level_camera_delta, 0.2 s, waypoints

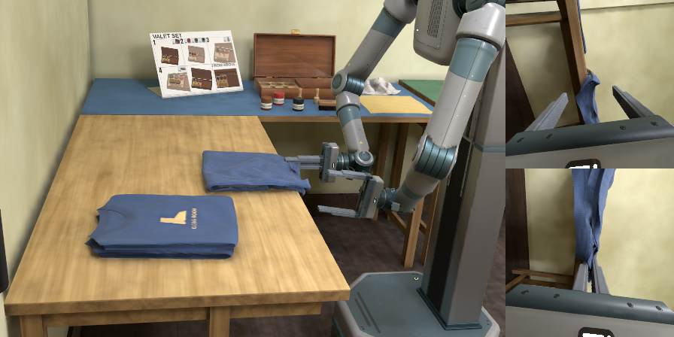R 155 706 1845, -99 -1 -14, 0 -100 0, 8. L 264 722 1657, -98 -15 -14, 15 -99 1, 111. Base. Camera 710, 2 37 93, 100 -5 0

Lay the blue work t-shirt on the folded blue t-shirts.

R500500500500500499496 L488499499499500504500 B500500500
